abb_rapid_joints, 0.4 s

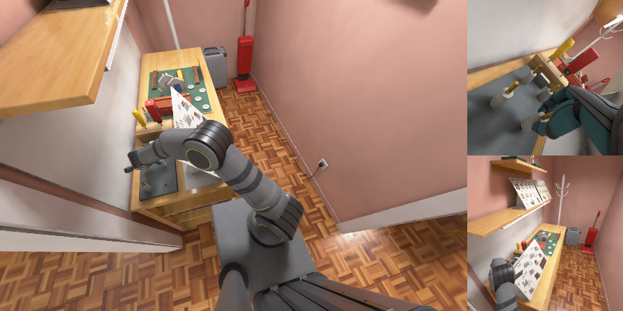R joints -41 44 16 87 -66 44 97, 451 379 87, 2 -1 -100, 100 1 2, 15, tips 13 24 105, 18 52 105, 4 51 106. Torso joints 576. Base. Head -15 58. Camera 6 142 714, 51 -14 -85, -26 -97 0
MoveAbsJ [-41.0,43.8,15.5,87.1,-65.9,43.6,97.3], vmax, fine, tool0;
g_MoveTo 15.3;
Set_thumb [13.1,23.8,104.5];
Set_index [17.5,52.1,105.2];
Set_middle [3.8,51.2,106.0];
Set_torso [576.1];
Set_base [0.0,0.0,0.0];
Set_head [-15.0,57.9];

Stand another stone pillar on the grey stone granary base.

MoveAbsJ [-41.8,44.5,14.7,87.5,-67.2,43.1,99.0], vmax, fine, tool0;
g_MoveTo 0.3;
Set_thumb [13.4,31.9,102.5];
Set_index [17.2,48.1,104.1];
Set_middle [4.1,46.8,104.4];
Set_base [0.0,0.2,0.0];
